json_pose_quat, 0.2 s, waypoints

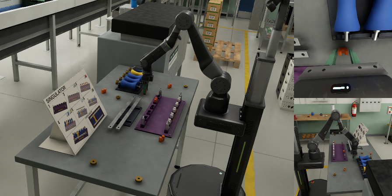R 544 -67 29, 0 0 -100, 5 -100 0, 40. Base. Camera 82 1790 916, 21 -87 -44, -96 -28 9
{"arm": {"position": [0.544, -0.067, 0.029], "rotation": [0.000, 1.000, 0.027, -0.001], "gripper": 0.040}, "base": [0.000, 0.000, 0.000]}

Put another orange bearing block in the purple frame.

{"arm": {"position": [0.543, -0.067, 0.028], "gripper": 0.000}}
